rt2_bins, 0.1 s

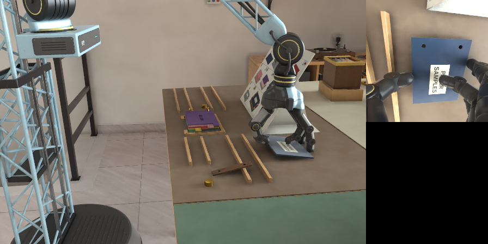R 799 -360 25, -5 0 -100, 100 9 -5, 47, tips 0 -37 159, 30 87 177, 0 33 161, -30 88 177. Camera 526 -1330 448, -1 94 -34, 100 -1 -3

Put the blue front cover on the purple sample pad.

0 122 130 128 128 128 127 180 128 128 128 128 128 128 128 128 128 128 128 128
